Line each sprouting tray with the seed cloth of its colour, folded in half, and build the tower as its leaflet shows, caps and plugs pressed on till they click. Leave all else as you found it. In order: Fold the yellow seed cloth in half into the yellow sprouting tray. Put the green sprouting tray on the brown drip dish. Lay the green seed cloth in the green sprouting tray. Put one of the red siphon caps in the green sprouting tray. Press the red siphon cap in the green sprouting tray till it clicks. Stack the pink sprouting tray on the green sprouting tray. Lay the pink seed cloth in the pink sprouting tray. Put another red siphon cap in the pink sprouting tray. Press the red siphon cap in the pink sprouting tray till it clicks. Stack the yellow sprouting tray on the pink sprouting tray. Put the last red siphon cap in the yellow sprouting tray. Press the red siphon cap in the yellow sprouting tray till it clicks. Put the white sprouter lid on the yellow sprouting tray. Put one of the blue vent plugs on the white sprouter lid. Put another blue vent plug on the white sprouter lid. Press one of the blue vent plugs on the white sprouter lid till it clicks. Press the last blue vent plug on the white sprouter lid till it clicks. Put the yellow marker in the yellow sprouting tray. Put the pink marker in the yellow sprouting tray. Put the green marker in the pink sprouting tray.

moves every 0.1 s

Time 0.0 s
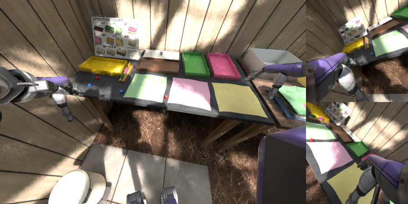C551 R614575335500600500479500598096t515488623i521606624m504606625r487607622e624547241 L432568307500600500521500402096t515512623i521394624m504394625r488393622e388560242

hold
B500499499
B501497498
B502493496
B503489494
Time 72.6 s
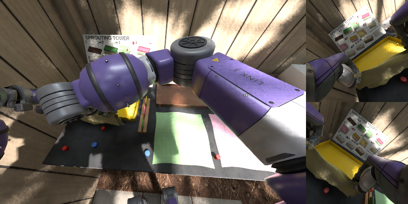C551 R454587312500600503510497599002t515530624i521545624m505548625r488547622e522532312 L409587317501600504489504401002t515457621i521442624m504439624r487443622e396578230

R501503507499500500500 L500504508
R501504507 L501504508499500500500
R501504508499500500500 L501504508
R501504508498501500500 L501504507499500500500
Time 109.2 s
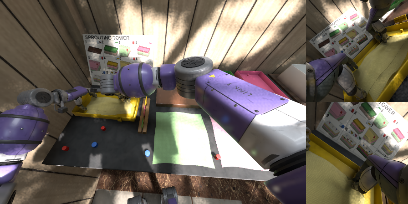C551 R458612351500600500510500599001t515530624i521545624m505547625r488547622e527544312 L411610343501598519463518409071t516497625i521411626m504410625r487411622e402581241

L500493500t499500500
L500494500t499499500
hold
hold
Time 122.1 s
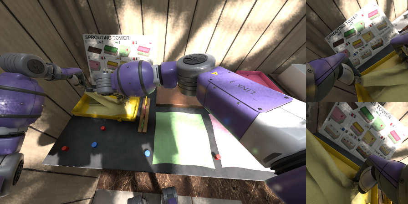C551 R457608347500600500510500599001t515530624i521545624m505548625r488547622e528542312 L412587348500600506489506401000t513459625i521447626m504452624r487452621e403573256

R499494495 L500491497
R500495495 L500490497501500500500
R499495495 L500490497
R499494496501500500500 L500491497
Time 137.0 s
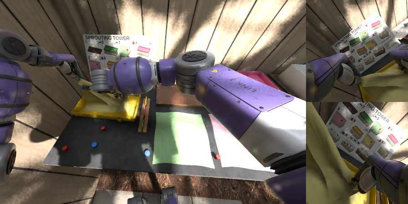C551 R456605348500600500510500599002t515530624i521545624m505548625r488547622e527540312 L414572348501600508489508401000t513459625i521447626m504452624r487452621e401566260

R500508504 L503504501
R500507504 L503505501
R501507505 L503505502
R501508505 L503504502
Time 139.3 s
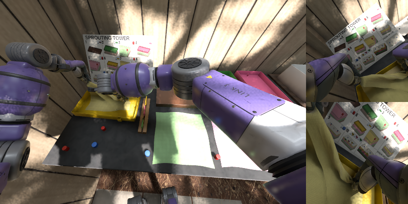C551 R456611351501600500510500599002t515530624i521545624m505548625r488547622e525544311 L415583357501600507490507401000t513459625i521447626m504452624r487452621e406569263

L499508508500500500500
L499508508
L499508507
L499509507
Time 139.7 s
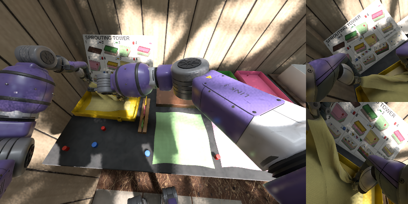C551 R456611351501600500510500599002t515530624i521545624m505548625r488547622e525544311 L415586360501600507490507401000t513459625i521447626m504452624r487452621e408569265

L500509507
L500510508
L499509508
L499509508
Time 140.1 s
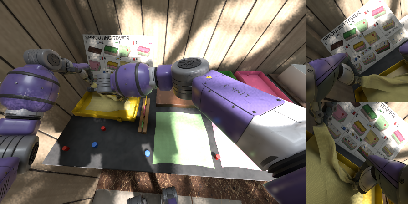C551 R456611351501600500510500599002t515530624i521545624m505548625r488547622e525544311 L414590363501600507490507401000t513459625i521447626m504452624r487452621e409569267

L500510507
L500510507
L499509508
L499509508
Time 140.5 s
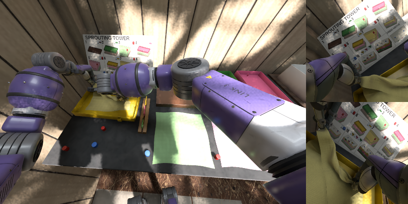C551 R456611351501600500510500599002t515530624i521545624m505548625r488547622e525544311 L414595367501600507490507401000t513459625i521447626m504452624r487452621e411568269

L500509507
L500510507
L499510508
L500509507
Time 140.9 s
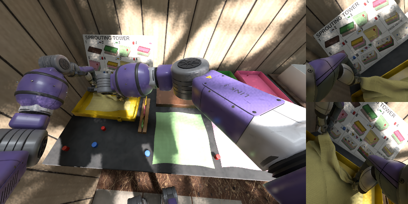C551 R456611352501600500510500599002t515530624i521545624m505548625r488547622e525544311 L414599370501600507490507401000t513459625i521447626m504452624r487452621e414568271

L500505505
hold
hold
hold
Rt501509498i500498499m499499499r499502500 Lt503490497i500508497m500499500r500499501
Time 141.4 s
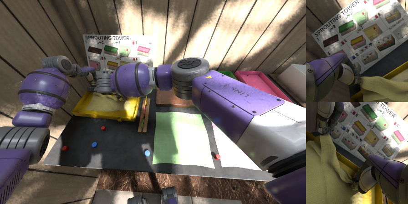C551 R456611351501600500510500599002t515530624i521545624m505548625r488547622e525544311 L414601372501600507490507401000t513459625i521447626m504452624r487452621e415567272

Rt500503499i501509502m499509500r499510500 Lt502501499i500498499m500490501r500490501
Rt500496500i501521502m499518500r499520500 Lt502513500i500486500m500486501r499481501
R500500499t500493500i500524501m500521500r500521500 Lt502517499i500482499m500481500r499480500
Rt500492501i500520499 Lt501517500i500482498m500486500r501486499
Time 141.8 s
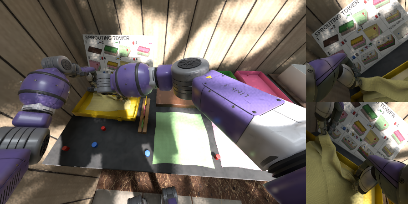C551 R456611351501600500510500599018t515528624i521561626m504561625r487564622e525544311 L414601372501600507490507401015t515468625i521439626m504438625r486436622e415567272

Ri500510499m501511501r501507500 L500500500499500500500t500509500i500490499m500491500r501493499
R501500500500500501500m500508501 Lt500503500i500497500
hold
R500500500m500505500
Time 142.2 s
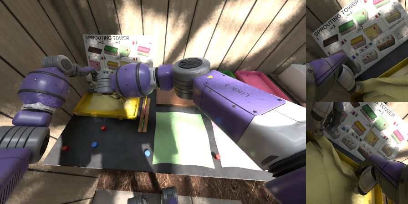C551 R456611351500600500510500599033t515523625i521570625m504572625r488570622e526544311 L414601371501600506490506401033t515477624i521429625m504430625r487429621e415567272

Rm500503500
R500500499
R500499499m500500501 L500499500
R500493499m500497500 L500495499
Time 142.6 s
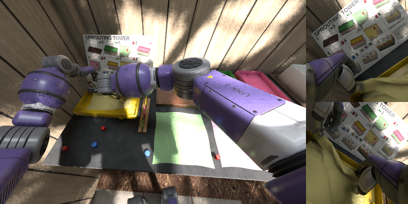C551 R456611351500600500510500599035t515523625i521570625m504574625r488570622e526544311 L414601371501600506490506401033t515477624i521430625m504430625r487429621e415567272

R501488500 L499490499
R501486500m500497500 L499488499
R501486500e503489503 L500488499
R501486500m500499500 L500487499
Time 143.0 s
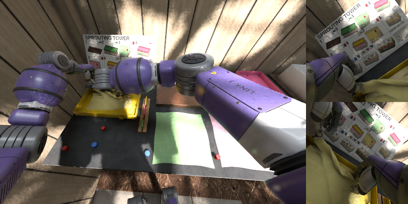C551 R456605351500600500510500599033t515523625i521570625m504571625r488570622e527541312 L414596371501600506490506401033t515477624i521430625m504430625r487429621e414566272

R501486500 L500487499
R501485499 L500487499
R501487500 L500489499
R501492500 L500493499
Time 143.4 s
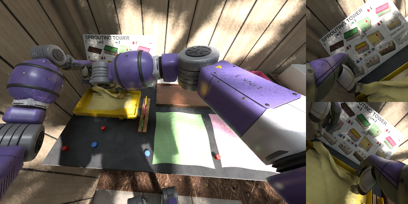C551 R457599351500600500510500599033t515523625i521570625m504570625r488570622e528537313 L414590371501600507490507401033t515477624i521430625m504430625r487429621e413564273

hold
R500499500
hold
R500500500 L500501499
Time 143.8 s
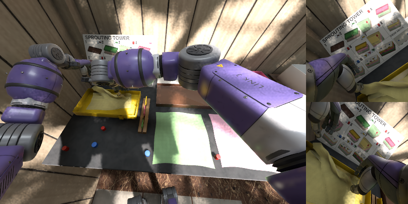C551 R457598350500600500510500599033t515523625i521570625m504570625r488570622e528537313 L414590370501600506490506401033t515477624i521430625m504430625r487429621e413564273

R503502498501499500500 L500503491
R505503496 L499506482499499500500
R507503495501499500500 L499507478
R506502494501499500500 L499507477499499500500
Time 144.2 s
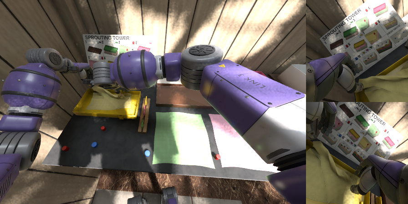C551 R459599349500600501509499600033t515523625i521570625m504570625r488570622e531537314 L413592364500600506491506401033t515477624i521430625m504430625r487429621e410568267

R506503495501499500500 L499507478499499500500
R506503495501499500500 L499508478499499500500
R507503495501499499500 L499508478499499500500
R506503495501499499500 L499508479499499500500
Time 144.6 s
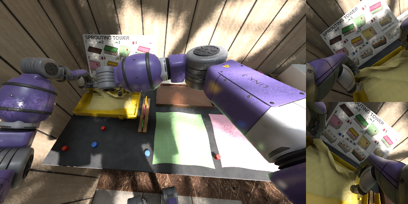C551 R461600347500600503508497600033t515523625i521570625m504570625r488570622e534538314 L413595355500600505492505400033t515477624i521430625m504430625r487429621e406573259

R504505496 L499510481
R503507496 L499514484
R502508496e501501500 L499515486
R502508496 L499516485
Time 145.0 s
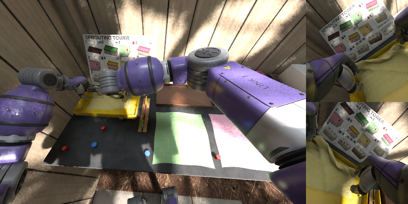C551 R463603345500600503507497600033t515523625i521570625m504570625r488570622e535539314 L413600347500600504493504400033t515477624i521430625m504430625r487429621e404577251

R502507496 L499516484
R502508496 L500515486
R501509498 L500512492
R500509500 L500511497499500500500
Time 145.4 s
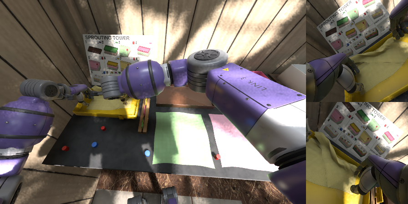C551 R464607344500600503507497600033t515523625i521570625m504570625r488570622e535541314 L412606341500600504493504400033t515477624i521430625m504430625r487429621e403580244

R500509501 L500509500
R500509500 L500510500
R500509500 L500510500
R500509500 L500509500
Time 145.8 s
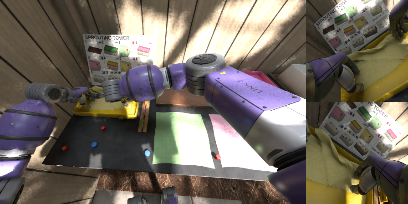C551 R464611344500600503507497600033t515523625i521570625m504570625r488570622e535543313 L412611341500600503493503400033t515477624i521430625m504430625r487429621e404581244

hold
R500502500
L500500500
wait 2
R500501500 L500501500
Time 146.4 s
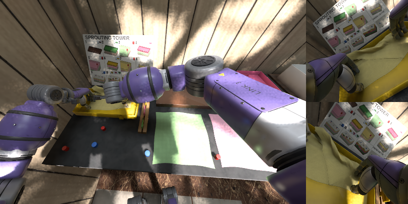C551 R464612344500600503507497600033t515523625i521570625m504570625r488570622e535544313 L412612341500600504493504400033t515477624i521430625m504430625r487429621e404582243

R500502500 L500503500
R500503500 L500503500
R500504500 L500503500
L500503500
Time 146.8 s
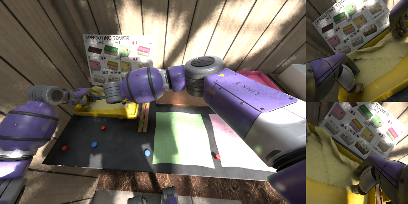C551 R464612344500600503507497600032t515523624i521570625m504570625r488570622e535544313 L412613341500600504493504400032t515477624i521430625m504430625r487429621e405582244

L500504500
R501503500
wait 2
Rt500503500i500498500m500497500r500496500 Lt500497500i500502500m500502500r500502500
R500503500t500505500i500496500m500495500r500494500 Lt500495500i500505500m500505500r500504500
Lr500504500
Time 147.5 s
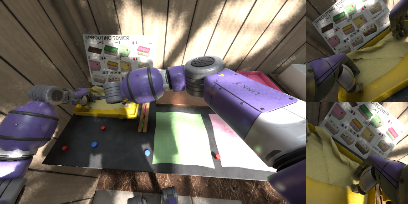C551 R463612344500600503507497600027t515526624i521568625m504567625r488566622e535544313 L412613341500600503493503400027t515475624i521433625m504433625r487432621e405582244

Rt500505500i500496500m500495500r500494500 L500503501t500496500i500505500m500505500r500504500
Rt500504500i500496500m500495500r500494500 Lt500496500i500505500m500505500r500504500
Rt500504500i500496500m500495500r500494500 Li500505500m500505500r500504500
Rt500504500i500495500m500495500r500494500 Lt501496500i500505500m500505500r500504500
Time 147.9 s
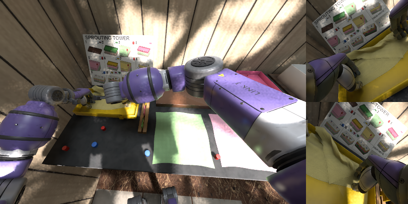C551 R463612344500600503507497600018t515529624i521564625m504561625r488559622e535544313 L412613341500600503493503400018t514471624i521438625m504439625r487437621e405582244

Rt500505500i500495500m500495500r500494500 Lt501496500i500505500m500505500r500504500
Rt500505500i500495500m500495500r500494500 Li500505500m500505500r500504500
Rt500505500i500495500m500495500r500494499 Lt500496500i500505500m500505500r500504500
R501504501t500506500i500495500m500495500r500494499 L500504500t500496500i500506500m500505500r500505500
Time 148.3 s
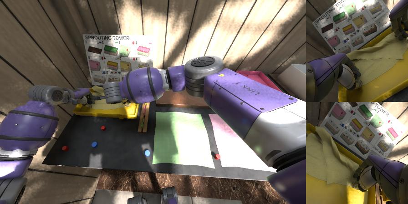C551 R463612344500600503507497600009t515533625i521559626m504556625r488553622e535544313 L412613341500600504493504400010t515468624i521442626m504444625r487441621e405582244

Rt500506500i500494500m500495500r500494500 Lt500495500i500507500m500505500r500505500
R501503501t500507500i500494500m500495500 Lt500494500i500508499m500505500r500505500
Rt500508500i500493500m500495500 L500504500t500494500i500509498m500505500r500505500
Rt500508499i500493499m500495500 Lt500494500m500505500r500505500
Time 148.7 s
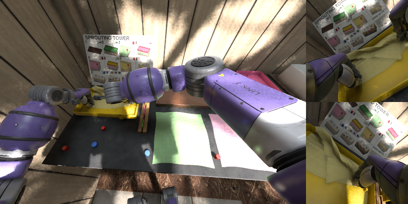C551 R463612344500600503507497600000t515539626i521552626m504549626r488547622e535544313 L412613341500600504493504400000t515463625i521451625m504450626r487448622e405582244

Rt500508499i500493498 L499503500t500494500r500505500
Rt500505498i499497499m500499499 Lt500493499r500505500
Rt501509497i499495498m500498498 Lt500492499
Rt501513495i499493497m500496498 Lt500492499
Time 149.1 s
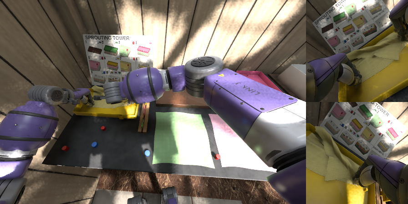C551 R463612344500600503507497600000t515542625i521550625m504548625r488547622e535544313 L412613341500600504493504400000t515460625i522451625m504452626r487453622e405582244

Lt500492499
Lt501493498i499505498m500502499
R501504501 Lt501489496i498508497m500504498
Rm501497498 Lt501486495i498509496
